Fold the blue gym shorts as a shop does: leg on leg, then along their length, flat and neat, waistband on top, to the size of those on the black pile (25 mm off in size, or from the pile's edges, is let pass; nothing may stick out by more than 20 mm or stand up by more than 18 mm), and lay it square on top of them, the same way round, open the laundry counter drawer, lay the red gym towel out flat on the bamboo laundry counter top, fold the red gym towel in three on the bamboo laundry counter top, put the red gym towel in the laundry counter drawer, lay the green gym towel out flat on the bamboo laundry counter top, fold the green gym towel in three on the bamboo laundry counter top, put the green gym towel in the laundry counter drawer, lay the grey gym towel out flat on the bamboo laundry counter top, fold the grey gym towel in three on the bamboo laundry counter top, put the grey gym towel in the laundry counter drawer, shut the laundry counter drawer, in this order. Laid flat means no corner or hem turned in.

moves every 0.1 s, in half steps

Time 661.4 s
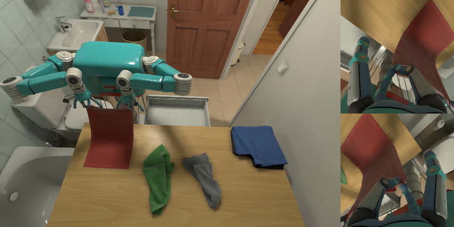C555 R386700399500599486494514599001t500500621i575500622m500515622r425500622e315658394 L447700398498599486488486402000t500500622i577500622m500486621r424500622e520647400

E500601
E500591
E500561
hold
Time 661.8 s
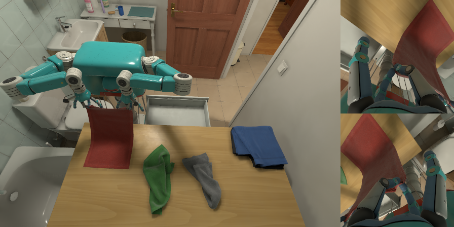C555 R386700399500599486494514599001t500500621i575500622m500515622r425500622e315658394 L447700398498599486488486402000t500500622i577500622m500486621r424500622e520647400

hold
hold
hold
hold
hold
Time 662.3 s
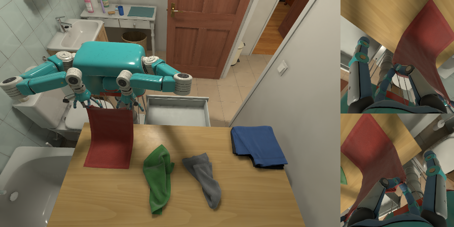C555 R386700399500599486494514599001t500500621i575500622m500515622r425500622e315658394 L447700398498599486488486402000t500500622i577500622m500486621r424500622e520647400

R498514506502500500500 L496514504502498500500
R498530508502502500500 L494530508504496500500
R496538508504504500500 L494538508504496500500i499500500
R496540508504504500500 L494540506504496500500
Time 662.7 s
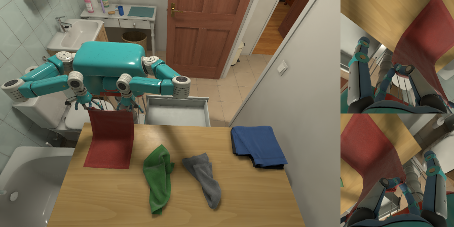C555 R385707400500599488496512599001t500500621i575500622m500515622r425500622e314661393 L446707399499599489490489401000t500500622i576500622m500486621r424500622e519651398

R498540506504504500500 L492542506504496500500
R496542506504504500500 L492542506504496500500
R496540504504504500500 L494540504504494500500
R498540504506506500500 L494538504504494500500
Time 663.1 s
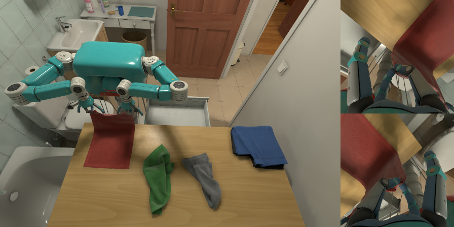C555 R385717401500600492499508600001t500500621i575500622m500515622r425500622e313668393 L444717400499600492494492400000t500500622i576500622m500486621r424500622e517657395

R498536502506506500500 L496538502504494500500
R498534500504508498500 L498534500506492500500
R498530494504516498500 L500530496506484500500
R498526488504526500500 L498526488504474500500e498514496
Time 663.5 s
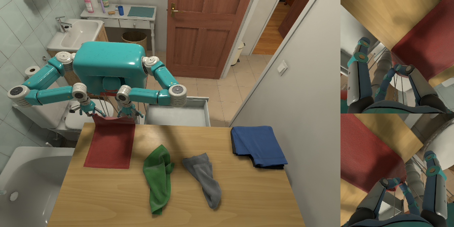C555 R384725400500600496509504599001t500500621i575500622m500515622r425500622e312674393 L444725399500600496504496400000t500499622i576500622m500486621r424500622e516663393

R499522478504532500500 L499522476504468500500e500508498
R499520468504532498500 L499520466504468500500e500514498
R499520462506532498500 L501520462506468500500
R499522460506532498500 L499522462506468502500
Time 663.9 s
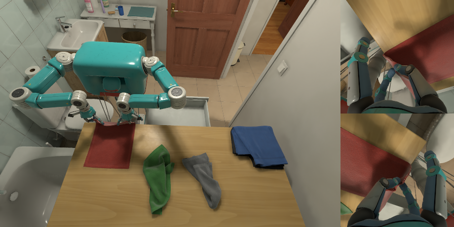C555 R384730393500600500533500594001t500500621i575500622m500515622r425500622e311677394 L444730391500600500528500404000t500499621i576500622m500486621r424500622e516666393

R499526462506532496500 L501526462506468504500
R497528462506530496500 L501528462506470504500
R497528462506528496500t500518486 L501530462508472504500
R499530462508526494500 L499530462508474504500
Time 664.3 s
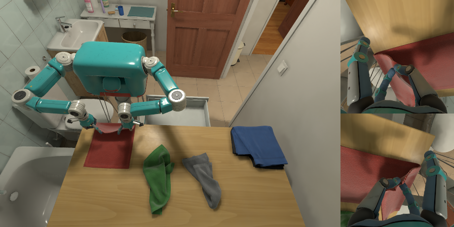C555 R384737384504600505553494584001t500500621i575500622m500514622r425500622e310682395 L443737383496600506549507413000t500499621i576500622m500487621r424500622e516671392

R499530466508524494500 L499530464506476504500
R499532470506524496500 L499530468506476504500
R499532474504520496500 L501530474506482504500
R499532476504514496500 L501532476504486504500
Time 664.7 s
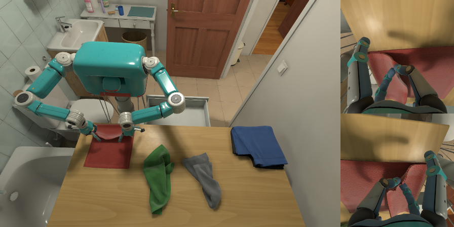C555 R384744377508599509566488574001t500500621i575500622m500514622r425500622e310687396 L443744376492599510562513422000t500499621i576500622m500487621r424500622e516677392

R499530478504510496500 L500530480504490504500
R498528482504510496500 L500528482504490504500
R498526486502510496500 L500528486504490504500
R498524490502508496500 L500524488502492502500
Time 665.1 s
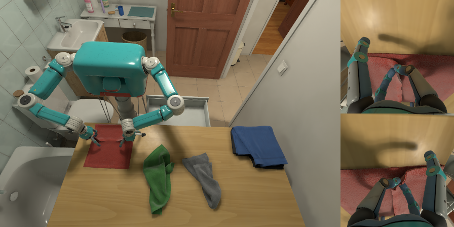C555 R383751373512599511571484569001t500500621i575500622m500514622r425500622e310692396 L443751372488599513567517428000t500499621i576500622m500487621r424500622e515682392

R500514494 L500512494
hold
L500498502500500502500
hold
